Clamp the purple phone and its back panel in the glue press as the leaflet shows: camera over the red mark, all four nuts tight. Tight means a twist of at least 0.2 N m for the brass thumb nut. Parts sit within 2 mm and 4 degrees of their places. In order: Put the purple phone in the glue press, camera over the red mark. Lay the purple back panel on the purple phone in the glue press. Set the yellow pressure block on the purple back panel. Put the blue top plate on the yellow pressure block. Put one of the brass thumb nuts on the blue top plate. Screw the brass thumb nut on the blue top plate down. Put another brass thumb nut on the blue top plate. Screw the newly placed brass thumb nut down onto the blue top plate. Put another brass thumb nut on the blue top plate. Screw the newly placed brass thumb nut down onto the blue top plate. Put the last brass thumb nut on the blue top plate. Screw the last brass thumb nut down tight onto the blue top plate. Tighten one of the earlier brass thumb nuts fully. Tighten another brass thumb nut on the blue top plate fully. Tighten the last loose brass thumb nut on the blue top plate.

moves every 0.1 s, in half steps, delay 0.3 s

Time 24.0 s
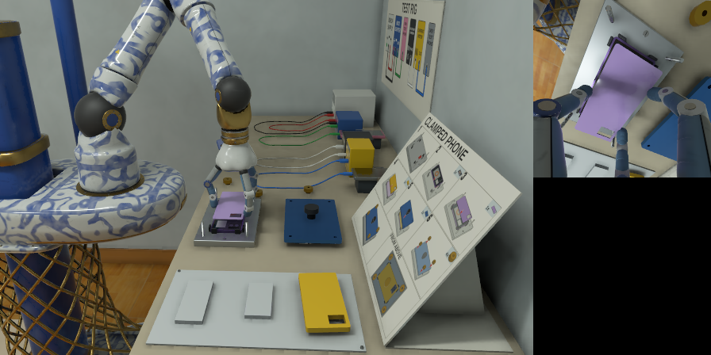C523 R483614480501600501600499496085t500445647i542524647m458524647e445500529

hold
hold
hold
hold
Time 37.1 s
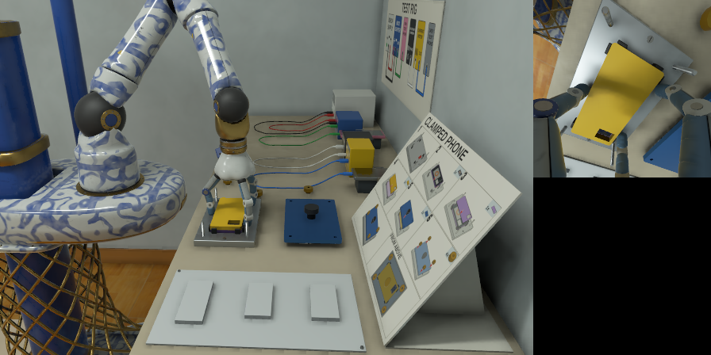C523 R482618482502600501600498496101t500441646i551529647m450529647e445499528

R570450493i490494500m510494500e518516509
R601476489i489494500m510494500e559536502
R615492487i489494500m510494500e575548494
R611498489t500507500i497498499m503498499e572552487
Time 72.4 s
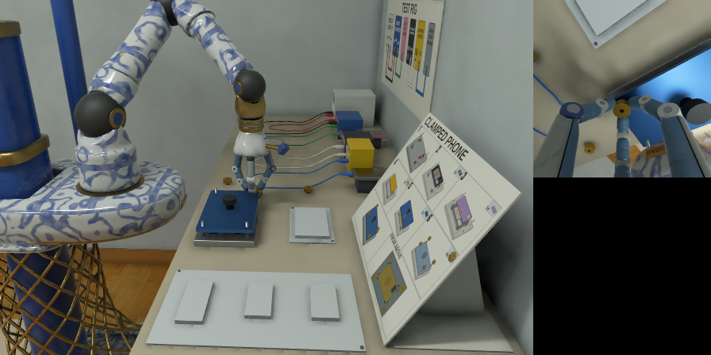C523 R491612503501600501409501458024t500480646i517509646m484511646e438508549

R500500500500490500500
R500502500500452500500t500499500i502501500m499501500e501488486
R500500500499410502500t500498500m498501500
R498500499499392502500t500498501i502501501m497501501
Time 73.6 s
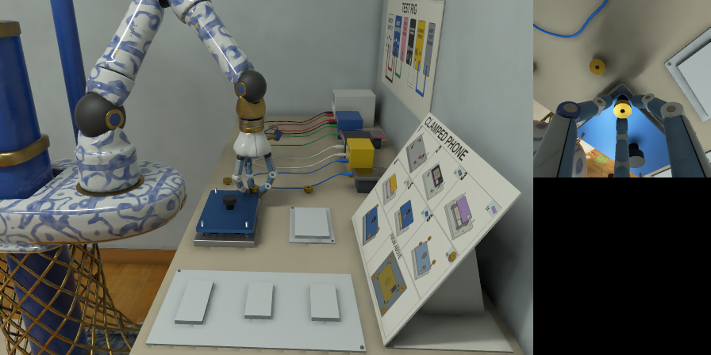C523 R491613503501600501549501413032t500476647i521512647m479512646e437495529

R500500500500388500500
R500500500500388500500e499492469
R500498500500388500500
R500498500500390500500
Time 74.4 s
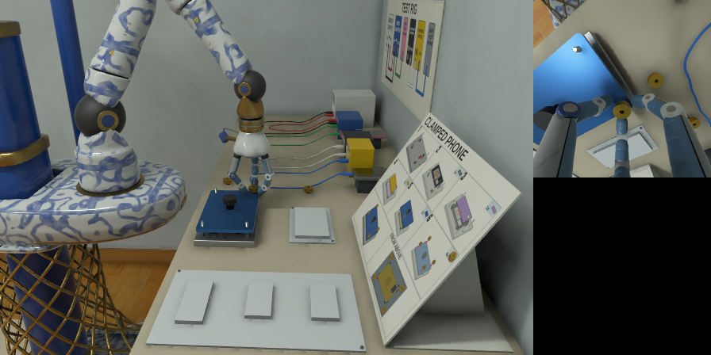C523 R491612503501600501579498561032t500476647i521512647m479512646e437490514

R499500502498388499500
R500498500498388499500
R500498500500388500500
R500500500500390500500
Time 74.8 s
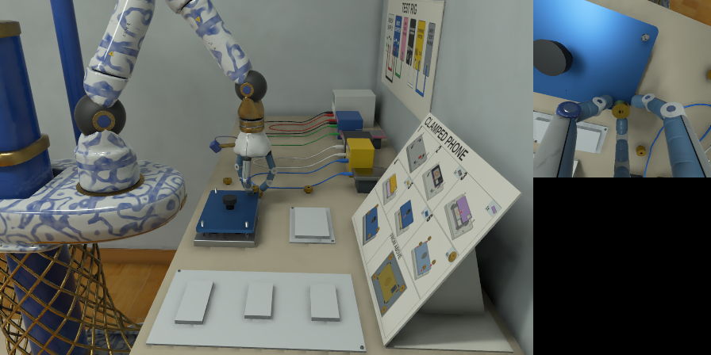C523 R491612503501600501506499600032t500476647i521512647m479512646e437489509

R500500500501388498500t500503500i497498500m502499500e501498486
R500500500501388498500t500508500i492495500m507496500
R500500500500396500500t500503499i498499499m502499499
R498498499500438500500t500504498i494497497m505497498
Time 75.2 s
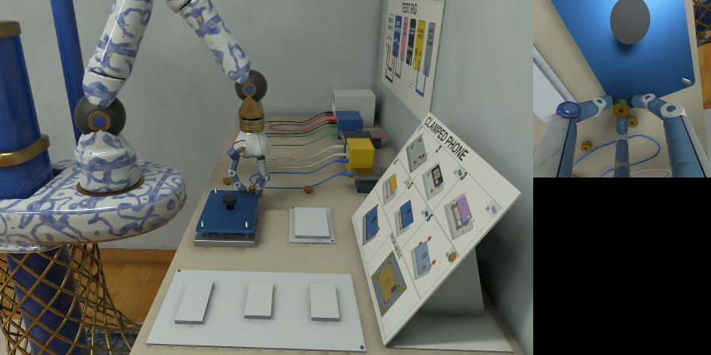C523 R491612503501600501428500570031t500476647i520512647m479512646e437489505

R499498502501488498500t500506497i492495495m507496496
R499500502500548500500
R500500500499594502500t500504498i495497497m504498498
R500500500500612500500t500504498
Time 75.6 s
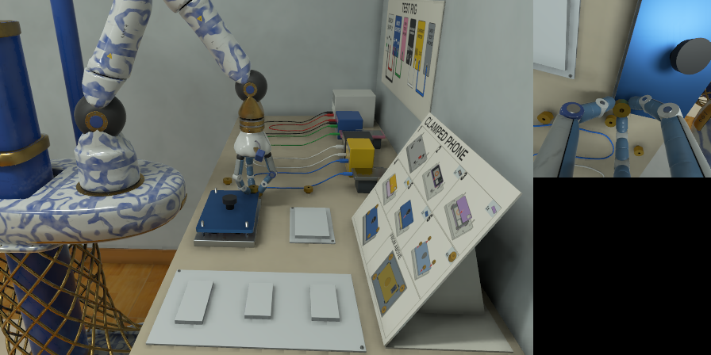C523 R491612503501600501404501529022t500480646i516509646m484509645e437489502

R498500499500616500500t500505497i494497497m505497497
R498498499502618501500t500506498i492497497m506496497e498504526
R498500499500618503500i493496497m507495497
R497500500500618503500t500506498
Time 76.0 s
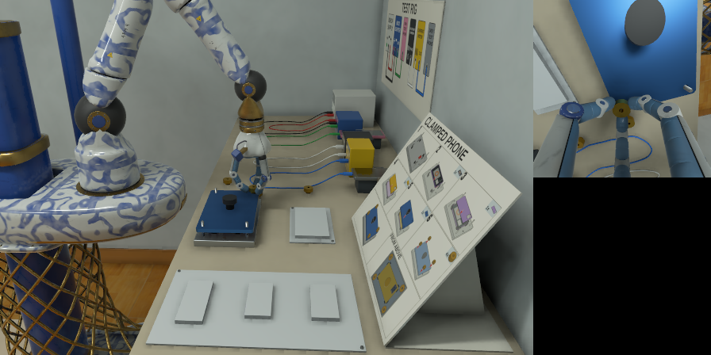C523 R491612503501600501453500588021t500480646i516509645m484509645e437489505

R498500499500616500500m508496496
R497500500500616500500
R497500500500618503500
R497500500500618503500e500506533
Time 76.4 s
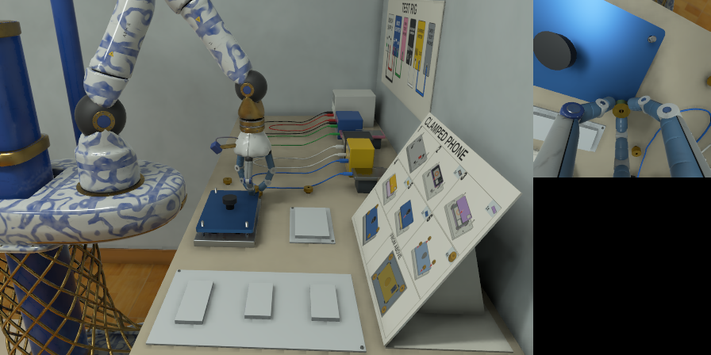C523 R491612503501600501540498592021t500481646i515509645m484509645e437490511

R497500500500616500500
R497500500500616500500
R497500500502616501500
R499498502502618501500i494494497m508494496e501512541
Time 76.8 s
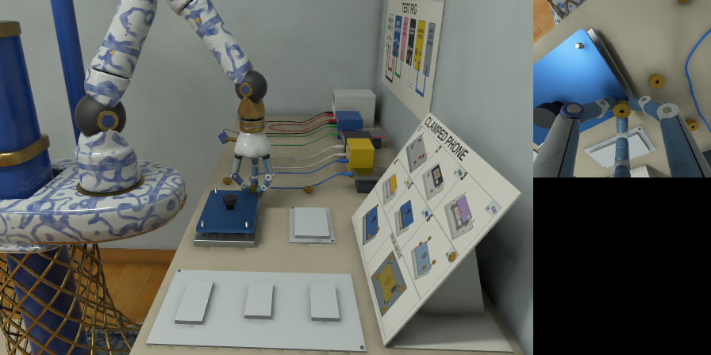C523 R491612503501600501597499526021t500481646i515509645m484509645e437491517

R499500502500618500500
R499500502500616500500i493494496
R499498502500616500500
R499500502500618500500e502524550
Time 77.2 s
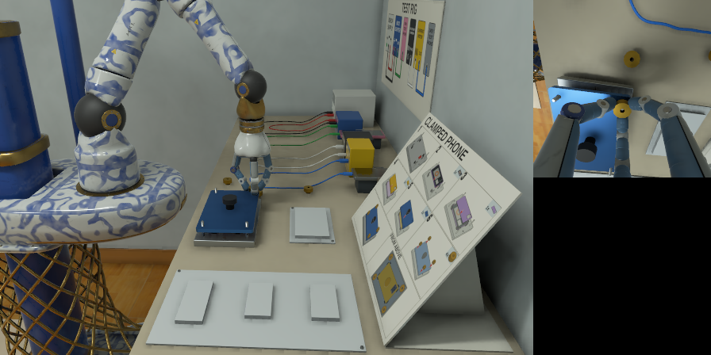C523 R491613503501600501580500441021t500482645i516509646m484509645e437493525

R500500500500618500500i492495496m507494496
R502498501502616501500
R502498501501616498500e501534551
R500500500501616498500
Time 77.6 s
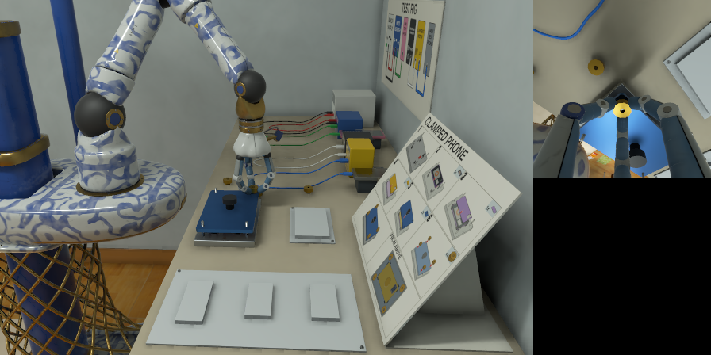C523 R491613503501600501504501400021t500481646i516509646m485509645e438498535

R502498501500614500500t500504498i494497497m505496497
R503498500500590500500t500501499i498499499m502499499
R501500498500562500500t500499500i501500500m500501500e504526528
R500500500500534500500i501500500m499500500
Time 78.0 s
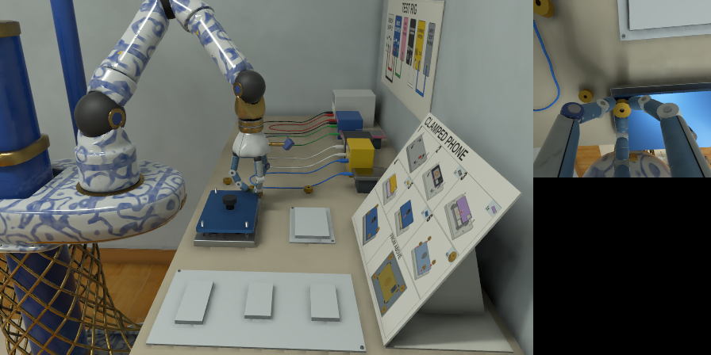C523 R491613503501600501425501434021t500481646i516509646m485509645e438506546

Rt500498500i502501500m498501500
Rt500498500i502501500
hold
R498496499t500497500i503502500m497501500
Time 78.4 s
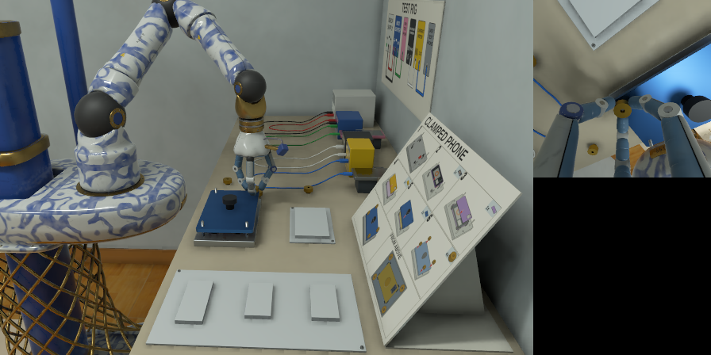C523 R491613503501600501409501459024t500480646i518510646m483510645e438509550

R498484499t500496501i504503501m495502501
R500470500t500496500
R502460501t500497500m497502501
R500458500t500498500m498501501
R500468500i501501500
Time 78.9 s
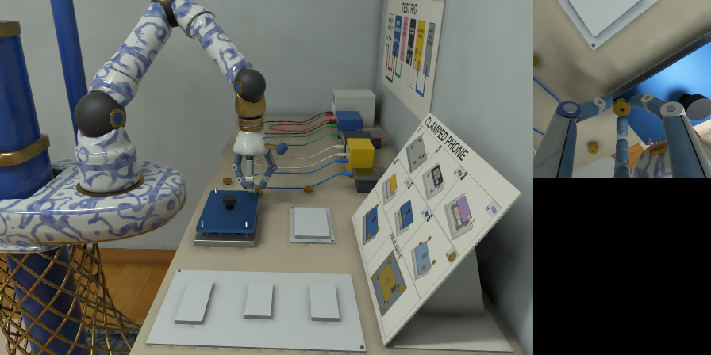C523 R491610503501600501409501459033t500475646i521512646m479512646e436508549

R500482500
R501492498
hold
hold
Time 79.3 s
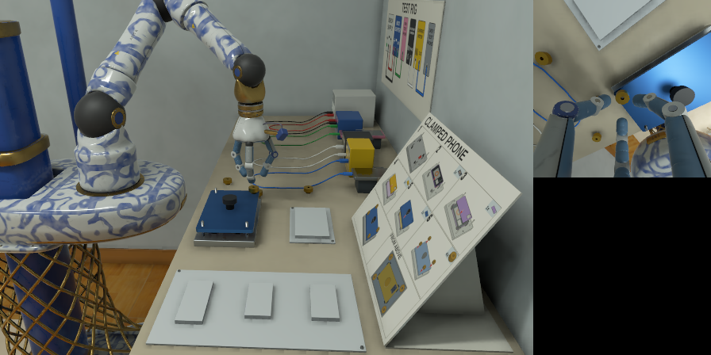C523 R491603503501600500409501458037t500473646i523513647m477513647e433505549

hold
B496500501
B484501503
R497498500 B473501504
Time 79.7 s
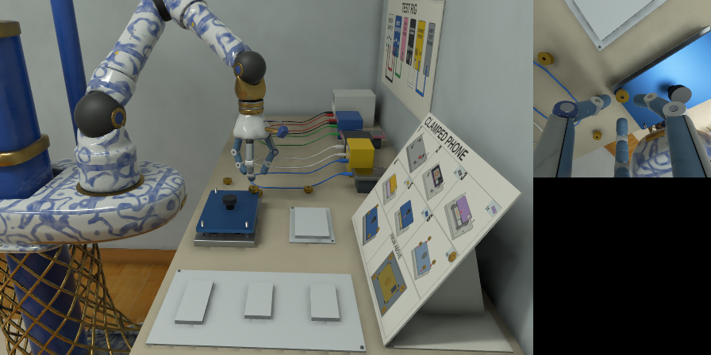C523 R491602503501600500409501458038t500473646i523514647m477513647e433505549

B471501505
B480501504
hold
hold
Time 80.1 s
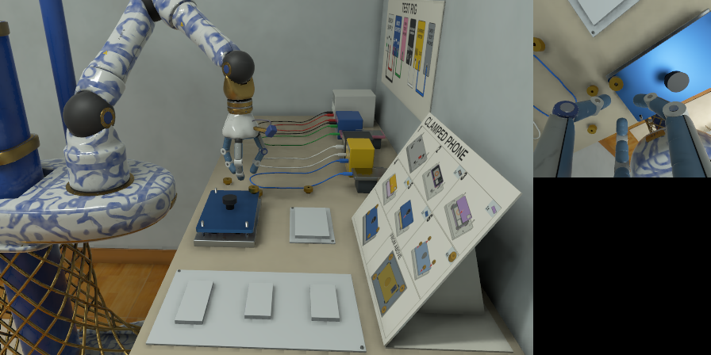C523 R481602505501600500410501457038t500473646i523514647m477513647e423505550

hold
hold
hold
hold
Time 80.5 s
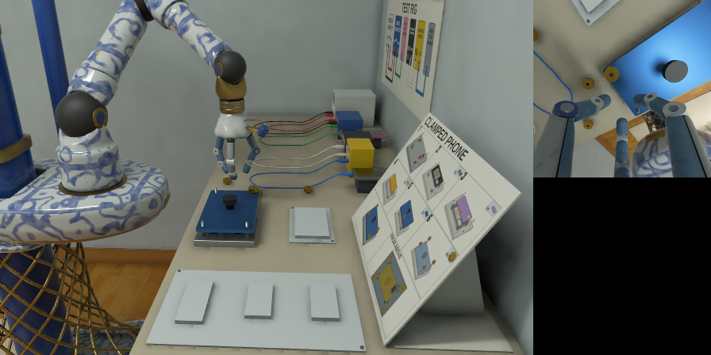C523 R479602506501600500410501457038t500473646i523514647m477513647e421505550

R508500509500460500500
R517502518500422500500
R521502519500406500500
R523502520500400500500
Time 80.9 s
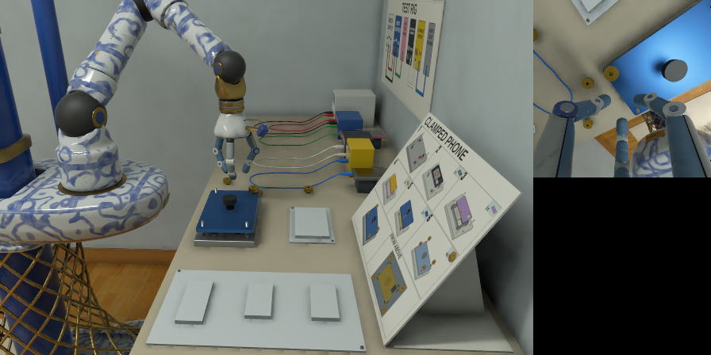C523 R480602507501600501416501446038t500473646i523514647m477513647e421504549

R521502521500400500500e505480466
R521502521501400498500e507486470
R521504521501400498500
R520508520500400500500
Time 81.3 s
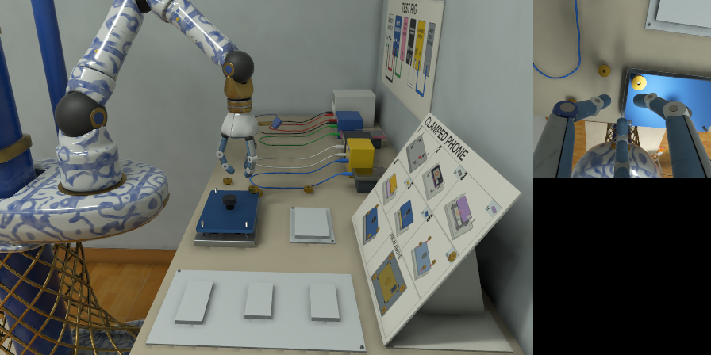C523 R485603511500600501474501403038t500473646i523514647m477513647e422499541

R521510519500400500500
R518514519501400498500
R515520516501400498500e517498481
R513524512501400498500e519502485
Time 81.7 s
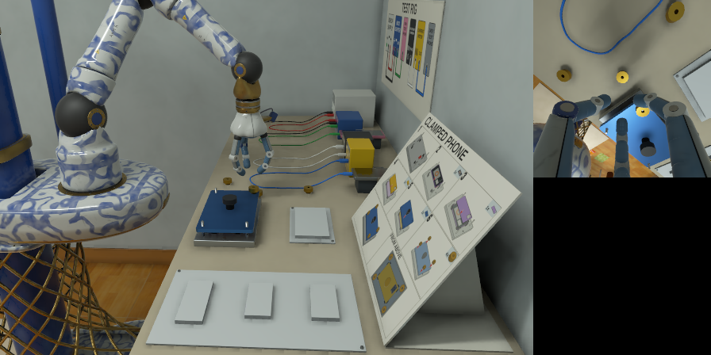C523 R489604516500600501549501413038t500473646i523514647m477513647e425497535

R510526510498400499500
R506526505498400499500
R504528505501400498500
R502528504501406498500
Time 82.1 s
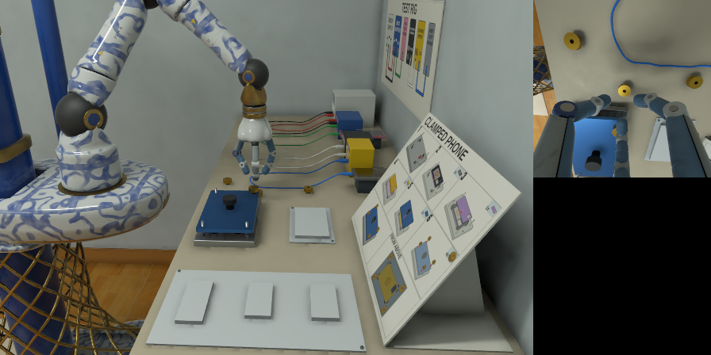C523 R492609519500600501596500472038t500473646i523514647m477513647e429497531

R502522501498436499500
R500516500500466500500
R500510500500486500500
R498504499500496500500
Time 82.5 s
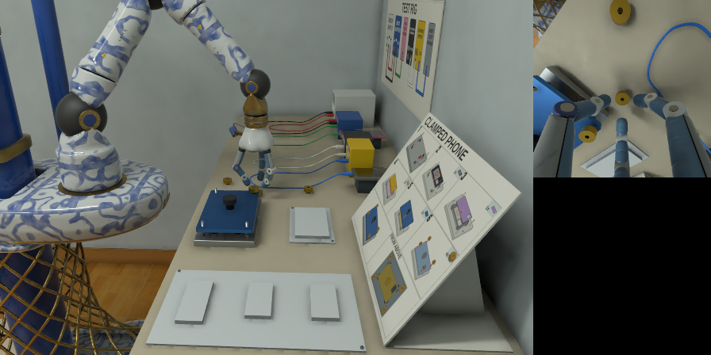C523 R493615520501600501593499536038t500473646i523514647m477513647e434498526

R498500499500498500500
R500500500
hold
R500500500
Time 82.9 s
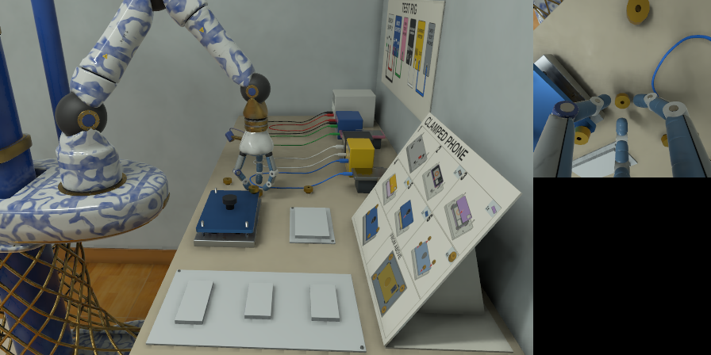C523 R493617520501600501590499543038t500473646i523514647m477513647e434498526

hold
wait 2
R500508500
R502518501
R502522501e513512510
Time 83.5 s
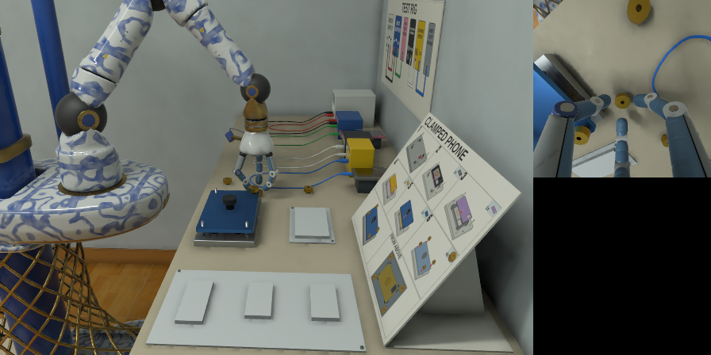C523 R493617520501600501590499543038t500473646i523514647m477513647e435498526

R500518500t500502501i497498500m503499500e510510510
R500514500t500507501i492495500m508496500
R500508500t500511500i489494500m511494500
Rt500508500i495497500m505497500
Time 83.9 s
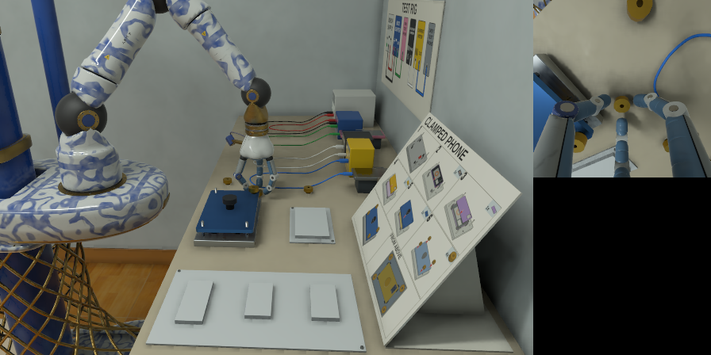C523 R493621520501600501590499543038t500473646i523514647m477513647e437500527

Rt500505498i495497497m505497497
Rt500506496i491494494m509495494
Rt500508495i489493493m511494493
Rt500508496i490494495m510494495
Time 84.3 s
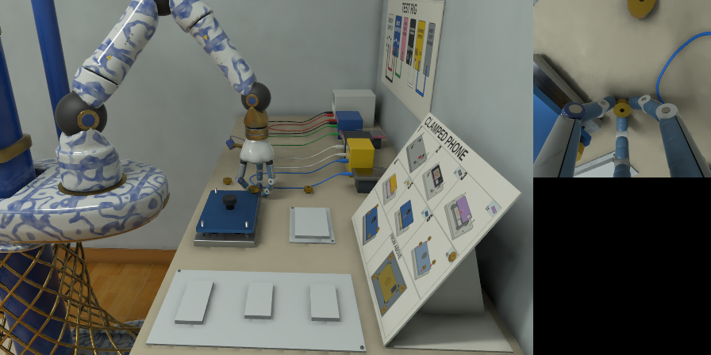C523 R493622520501600501590499543022t500481647i516510647m484510647e438501527

Rm509495496
R500496500
R500478500
R498456499500494500500
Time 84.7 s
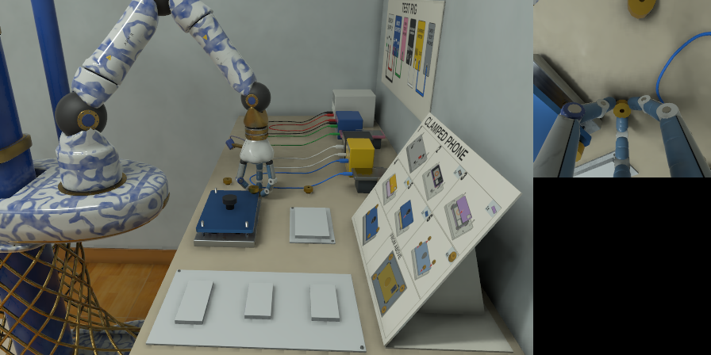C523 R493622520501600501590499543020t500481646i516509646m485509646e438501527

R496428489500470500500
R486410472500442500500
R467430435500422500500
R452462401500412500500
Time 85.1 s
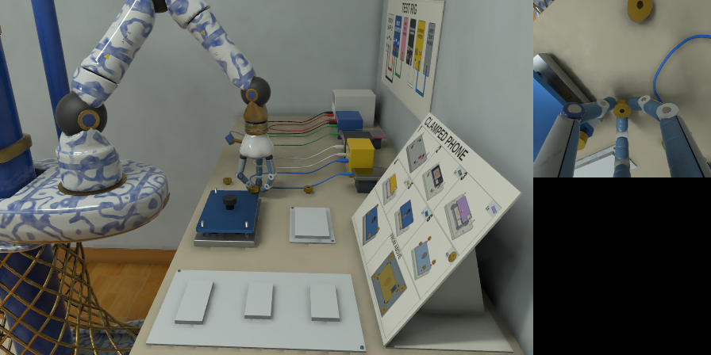C523 R493615520501600501588499547020t500481646i515509646m485509646e432496524

R444486385500410500500
R440496381500410500500
R440500381499412502500
R441500382497412500500e480492460
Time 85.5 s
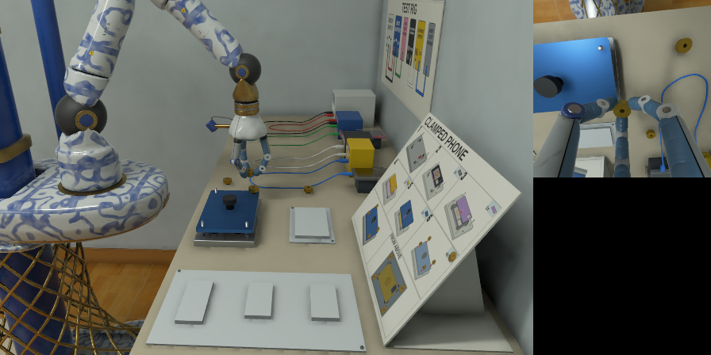C523 R484602499502600502538498592020t500481646i515509646m485509646e422488508

R445500390497418500500e484496468
R451502403497428500500e493498470
R462510421497440500500
R471518443497454500500
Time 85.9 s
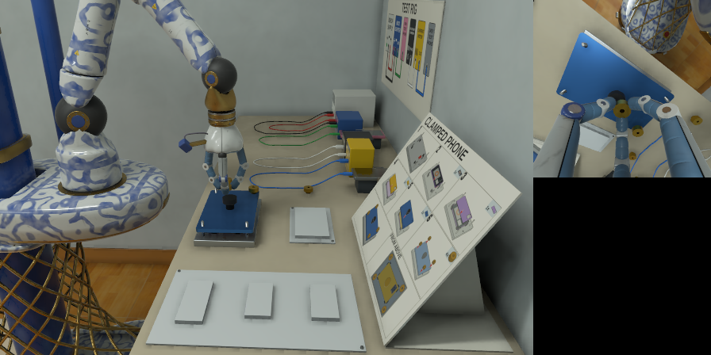C523 R473602477502600502481498598020t500481646i515509646m485509646e417485498

R483518467497472500500
R492514487498486499500
R498510496500494500500
R500506497499498502500
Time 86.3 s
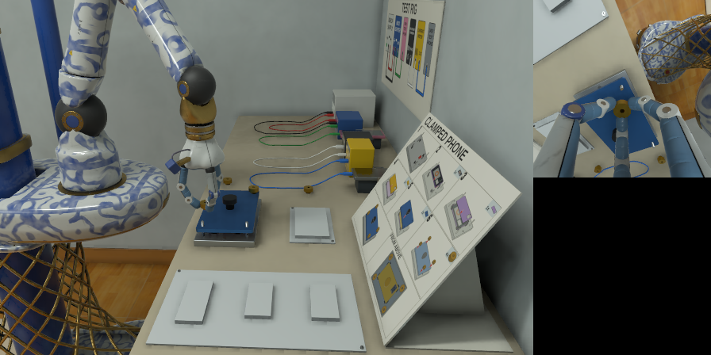C523 R466605461501600501443500582020t500481646i515509646m485509646e418486494

hold
hold
hold
hold
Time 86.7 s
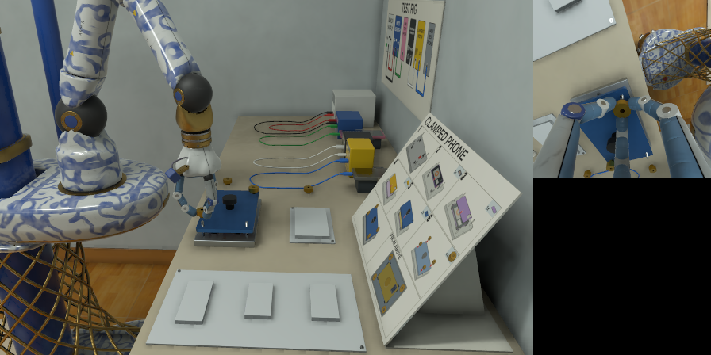C523 R465607460501600501440500580020t500481646i515509646m485509646e420486493

hold
R498500499
R498502496
R500506497
R500508500
R500510500
R500510500
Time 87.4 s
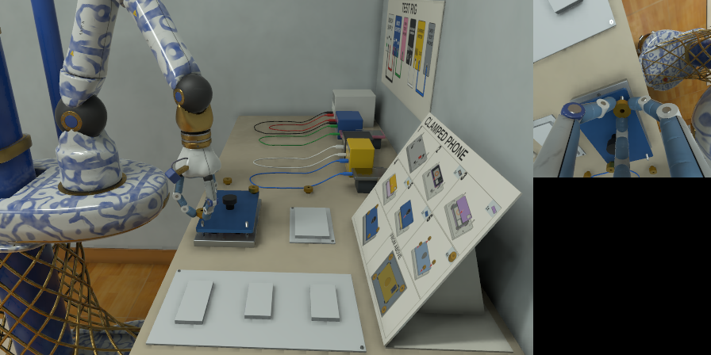C523 R465607459501600501440500580020t500481646i515509646m485509646e420487493

R500510500
R500510500
R500508500
R499506502
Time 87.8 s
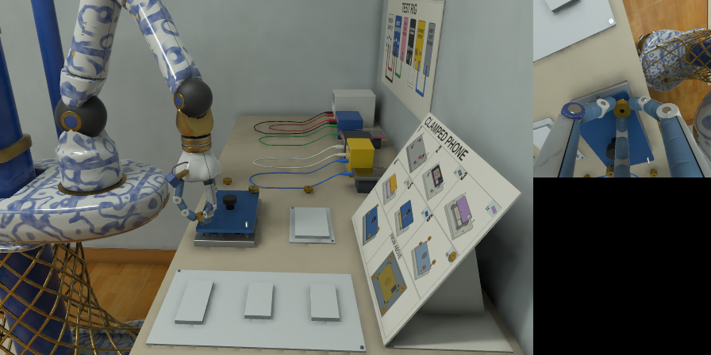C523 R465610459501600501440500580020t500481646i515509646m485509646e422487492

R499504502e496500492
R500502500501498498500e494500491
hold
R500500500500500500500
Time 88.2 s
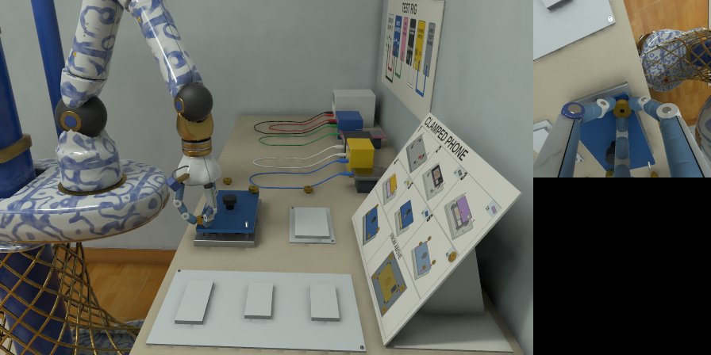C523 R465612460501600501440500580020t500481646i516509646m485509646e423488492

hold
hold
R500500500500550500500
R500500500500598500500
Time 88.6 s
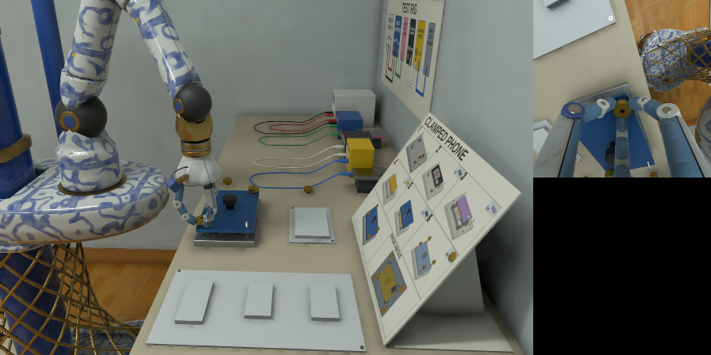C523 R465612459501600501439500579020t500481646i516509646m485509646e422488491

R500500500502612501500
R500500500502614501500
R500502500500616503500e516504522
R500500500500616503500
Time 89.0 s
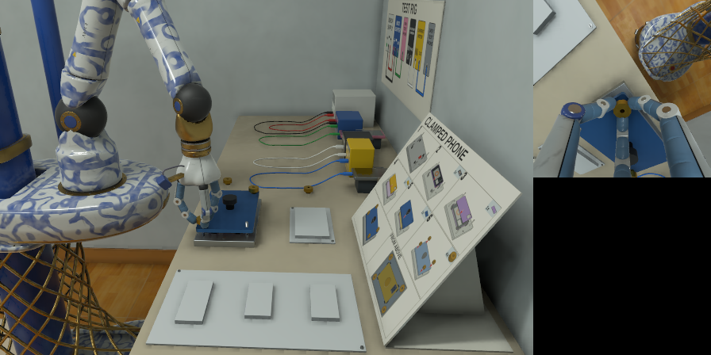C523 R465612460502600501482500598020t500481646i516508646m485509646e423488493

R500500500500614500500
R498500499500616500500e518508526
R500500500502616501500
R500500500502614501500i489496495
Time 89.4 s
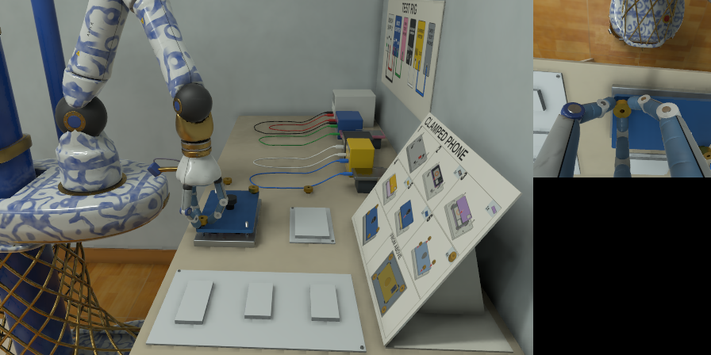C523 R465612460501600501564499576020t500481646i516508646m485509646e426489498

R498500499500614500500
R500500500500614500500e523516535
R500500500502614501500
R498500499502614501500
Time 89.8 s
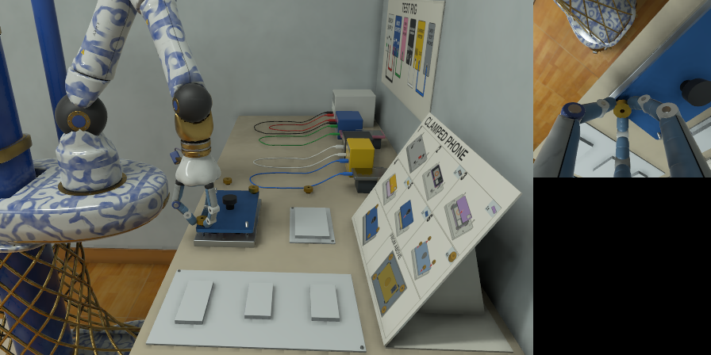C523 R465612460501600501600499499020t500482646i516509646m485510646e430491504

R500500497500614500500e530524540
R500500497500616500500
R498500499500614500500
R498500499500614500500
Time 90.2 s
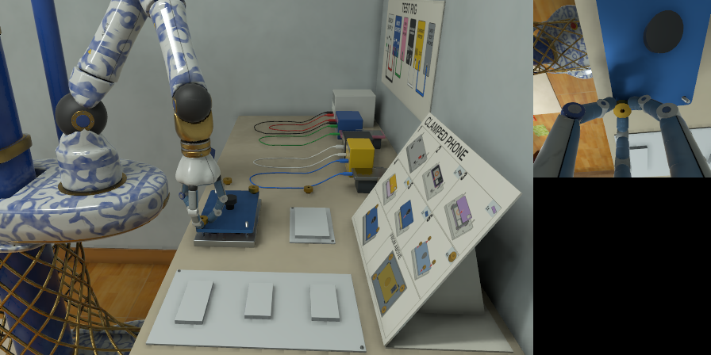C523 R465612460501600501563500422020t500482646i516509646m485510646e436495513

R500500497500614500500e535540544
R500500497502616501500i488497495m508494495
R500500497502616501500
R500500497500614500500e529544535
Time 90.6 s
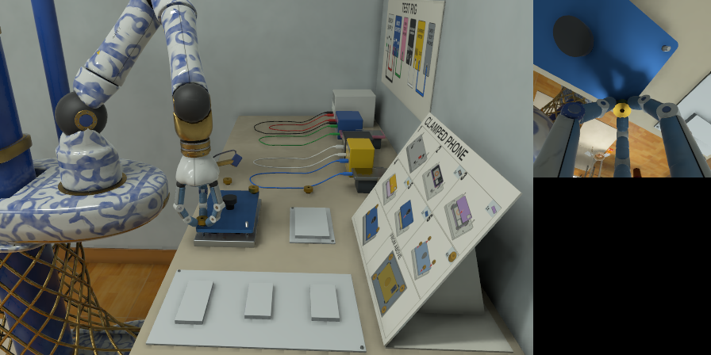C523 R465612460502600501480501402020t500481646i516508646m485509646e443503522

R498500499500614500500
R498500499500610500500t500506498i493498497m508496497
R498500499500588500500t500502499i498499499m503498499e521538521
R498500499500562500500t500499500i501500500m499500500
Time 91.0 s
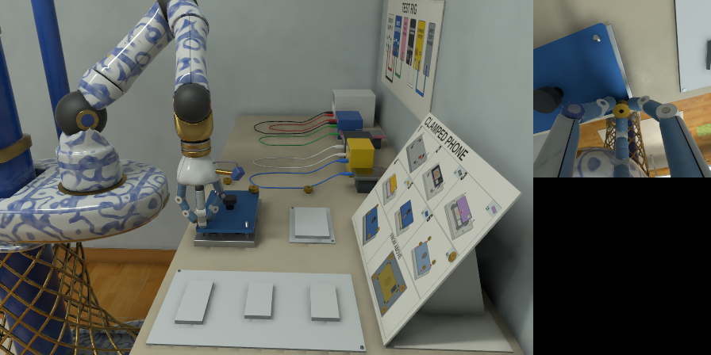C523 R465612460501600501412501453020t500481646i514509646m484509646e449512529

R498500499500532500500t500498500i501501500m499500500
R500500500501512498500t500498500i501502500m499500500
Rt500497500i502502500m498500500
Ri503502500m498501499
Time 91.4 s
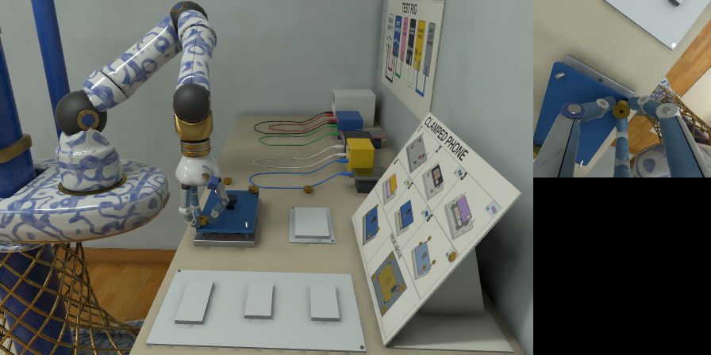C523 R465612460501600500401501510023t500480646i516508646m483510646e452518533

Ri502501500
R500500500499490502500t500499500i503501500m498501500
R500500500499452502500t500499500i502501500
R500500503500410500500i502501500m499501500e482468481
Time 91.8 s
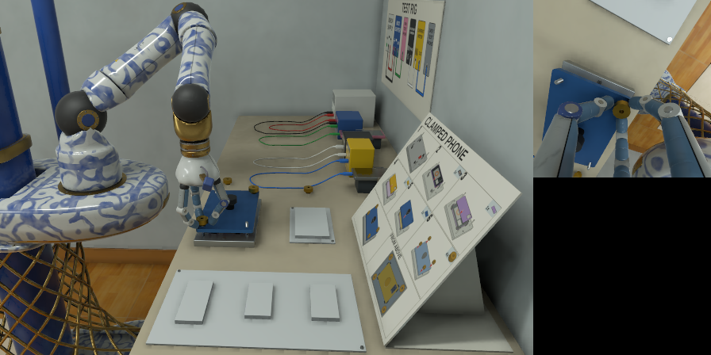C523 R465612460502600501401502513028t500477646i518511646m481510646e452518533

R499500502500392500500m499501500
R500498500500388500500
R500498500500388500500
R500500500498388499500e473462469
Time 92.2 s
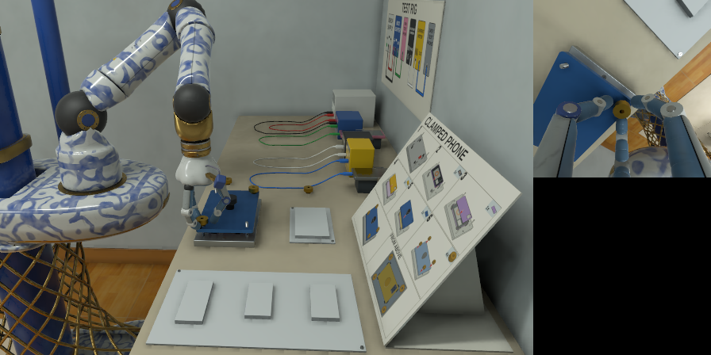C523 R465612460501600501406502467031t500476646i520512646m479511646e449512529

R500500500498388499500
R500498500499388502500
R500498500499388502500
R500500500500388500500e470468460
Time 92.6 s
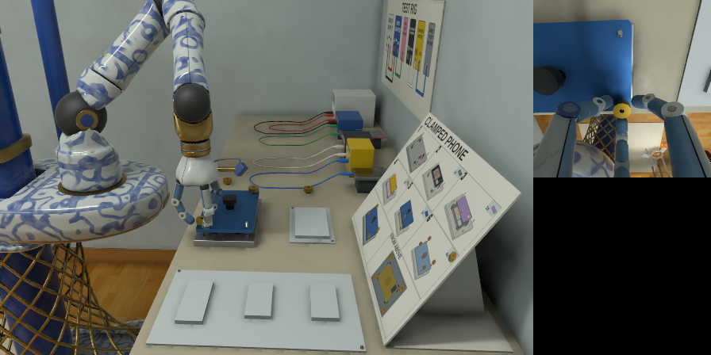C523 R465612460502600501464502407032t500476646i521512646m479512646e443502522

R500500500500388500500
R500500500500388500500e473476462
R500498500500388500500
R500498500498388499500
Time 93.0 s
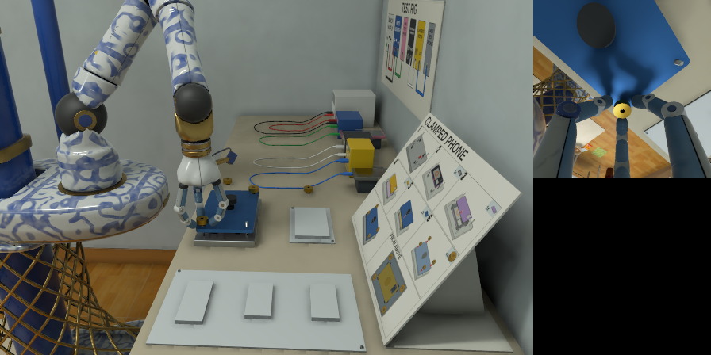C523 R465612460501600501547500412032t500476646i521512646m479512646e436495512

R500500500501388498500e477484467
R500500500500390500500
R500500500500390500500
R499500502500388500500
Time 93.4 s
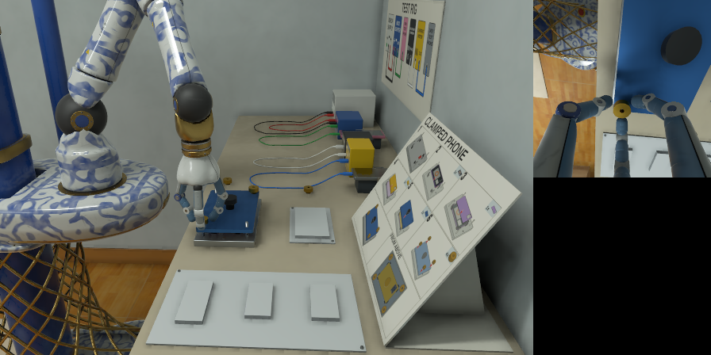C523 R465612460502600501598499479032t500476646i521512646m479512646e431491504

R500498500498388499500e486492479
R500498500498388499500
R500500500500388500500
R500500500500388500500
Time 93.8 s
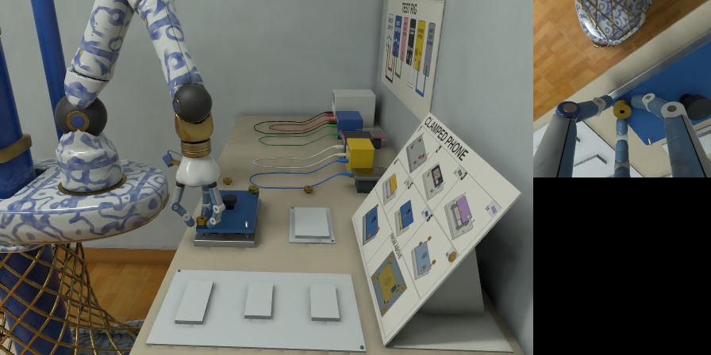C523 R465612460501600501580499560032t500476646i521512646m479512646e427489498

R500500500501388498500
R500500500500388497500t500502500i498499500m501499500e491498486
R500500500498388499500t500507500i494496500m506497500
R500500503500396500500t500511500i491495500m509495500
